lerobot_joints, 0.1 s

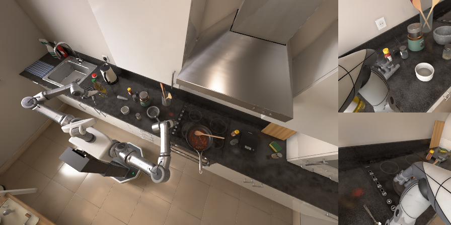R joints 65 114 -52 123 -101 65 -86, 502 -434 222, 29 25 -92, 65 -76 0, 104, tips 9 -10 133, 25 111 135, 7 112 135, -11 113 132. L joints 87 117 -78 132 -66 47 -155, 405 284 223, -8 -30 -95, -97 24 1, 104, tips 9 10 133, 25 -113 135, 7 -112 136, -11 -113 131. Torso joints 696. Base. Camera 77 -633 1338, 42 19 -89, 45 -89 2
{"right_j1.pos": 64.7, "right_j2.pos": 114.3, "right_j3.pos": -52.4, "right_j4.pos": 122.7, "right_j5.pos": -100.8, "right_j6.pos": 65.0, "right_j7.pos": -86.4, "right_grip.pos": 100, "right_thumb_x.pos": 8.8, "right_thumb_y.pos": -10.0, "right_thumb_z.pos": 132.8, "right_index_x.pos": 24.9, "right_index_y.pos": 110.7, "right_index_z.pos": 135.4, "right_middle_x.pos": 6.7, "right_middle_y.pos": 112.4, "right_middle_z.pos": 134.9, "right_ring_x.pos": -10.9, "right_ring_y.pos": 113.1, "right_ring_z.pos": 131.5, "left_j1.pos": 87.4, "left_j2.pos": 116.6, "left_j3.pos": -77.7, "left_j4.pos": 131.8, "left_j5.pos": -66.2, "left_j6.pos": 47.4, "left_j7.pos": -155.3, "left_grip.pos": 100, "left_thumb_x.pos": 8.8, "left_thumb_y.pos": 9.9, "left_thumb_z.pos": 132.7, "left_index_x.pos": 25.4, "left_index_y.pos": -112.8, "left_index_z.pos": 134.7, "left_middle_x.pos": 6.6, "left_middle_y.pos": -112.4, "left_middle_z.pos": 135.6, "left_ring_x.pos": -11.3, "left_ring_y.pos": -113.1, "left_ring_z.pos": 131.4, "t1.pos": 696.1, "forward.pos": 0.0, "left.pos": 0.0, "turn_left.pos": 0.0}

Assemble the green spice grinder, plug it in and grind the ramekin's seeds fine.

{"right_j1.pos": 64.5, "right_j2.pos": 114.8, "right_j3.pos": -52.7, "right_j4.pos": 122.6, "right_j5.pos": -100.6, "right_j6.pos": 64.3, "right_j7.pos": -86.7, "right_grip.pos": 100, "right_thumb_x.pos": 9.1, "right_thumb_y.pos": -10.4, "right_thumb_z.pos": 133.6, "right_index_x.pos": 24.9, "right_index_y.pos": 112.0, "right_index_z.pos": 135.3, "right_middle_x.pos": 6.7, "right_middle_y.pos": 112.5, "right_middle_z.pos": 134.9, "right_ring_x.pos": -10.9, "right_ring_y.pos": 112.8, "right_ring_z.pos": 131.4, "left_j1.pos": 87.6, "left_j2.pos": 116.4, "left_j3.pos": -77.3, "left_j4.pos": 132.1, "left_j5.pos": -66.6, "left_j6.pos": 47.6, "left_j7.pos": -154.5, "left_grip.pos": 100, "left_thumb_x.pos": 8.8, "left_thumb_y.pos": 10.0, "left_thumb_z.pos": 132.7, "left_index_x.pos": 25.3, "left_index_y.pos": -112.9, "left_index_z.pos": 134.8, "left_middle_x.pos": 6.5, "left_middle_y.pos": -112.5, "left_middle_z.pos": 135.6, "left_ring_x.pos": -11.3, "left_ring_y.pos": -113.3, "left_ring_z.pos": 131.4, "t1.pos": 696.1, "forward.pos": -5.8, "left.pos": 50.3, "turn_left.pos": 5.7}
